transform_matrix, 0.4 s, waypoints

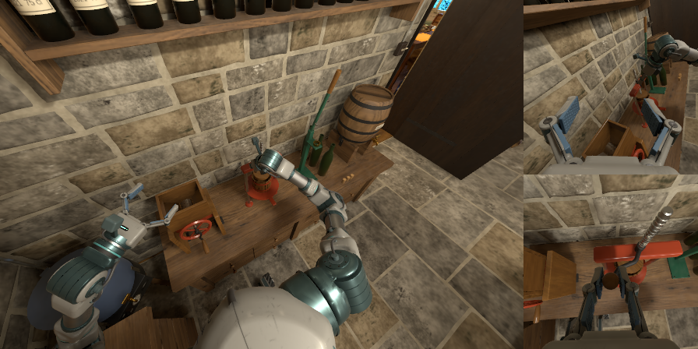R 561 -287 1071, 65 -4 -76, -5 -100 1, 24. L 427 77 1275, 62 -78 -7, -72 -54 -43, 96. Base. Camera 63 -40 1697, 54 -31 -79, -50 -87 0
right matrix: 0.757 -0.051 0.651 0.561 -0.031 -0.999 -0.042 -0.287 0.653 0.012 -0.758 1.071; gripper: 0.024
left matrix: -0.297 -0.723 0.624 0.427 -0.323 -0.539 -0.778 0.077 0.899 -0.433 -0.073 1.275; gripper: 0.096
base: 0.000 0.000 0.000

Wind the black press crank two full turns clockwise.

right matrix: 0.755 -0.033 0.655 0.637 -0.023 -0.999 -0.023 -0.246 0.655 0.002 -0.755 1.069; gripper: 0.000
left matrix: -0.299 -0.723 0.623 0.428 -0.321 -0.538 -0.779 0.076 0.899 -0.433 -0.071 1.275
